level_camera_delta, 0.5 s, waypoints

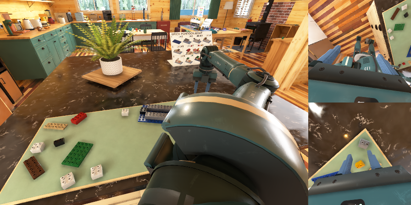R 255 383 649, 0 100 0, 97 0 -24, 46. L -326 -28 -110, 0 100 0, 44 0 90, 110. Base. Head -64 35. Camera 458, 0 57 82, 100 0 0

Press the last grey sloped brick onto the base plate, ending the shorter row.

R528513518501537500500 L500500500 B500500500 E500500
